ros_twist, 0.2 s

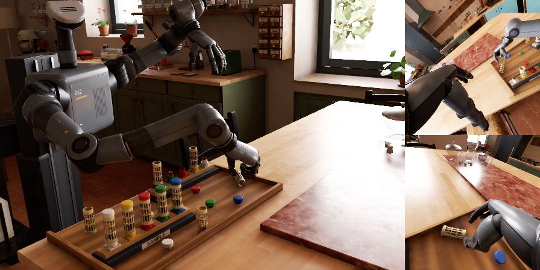R 716 -92 65, -22 36 -91, 94 33 -10, 21, tips 17 21 123, 26 72 125, 6 44 75, -13 40 67. L 504 161 334, 0 0 -100, -97 26 0, 96, tips 17 13 122, 29 -106 123, 6 -107 125, -18 -107 121. Camera 1048 -1196 549, -37 88 -30, 93 37 -4

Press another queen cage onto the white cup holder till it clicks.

right_twist: {linear: {x: -0.013, y: 0.016, z: -0.035}, angular: {x: 0.00, y: 0.00, z: -0.09}}
right_gripper: {position: 0.021}
right_thumb: {thumb_x: 0.000, thumb_y: 0.000, thumb_z: 0.000}
right_index: {index_x: 0.000, index_y: 0.000, index_z: 0.000}
right_middle: {middle_x: 0.000, middle_y: 0.000, middle_z: 0.000}
right_ring: {ring_x: 0.000, ring_y: 0.000, ring_z: 0.000}
left_twist: {linear: {x: 0.000, y: 0.000, z: 0.000}, angular: {x: 0.00, y: 0.00, z: 0.00}}
left_gripper: {position: 0.096}
left_thumb: {thumb_x: 0.000, thumb_y: 0.000, thumb_z: 0.000}
left_index: {index_x: 0.000, index_y: 0.000, index_z: 0.000}
left_middle: {middle_x: 0.000, middle_y: 0.000, middle_z: 0.000}
left_ring: {ring_x: 0.000, ring_y: 0.000, ring_z: 0.000}
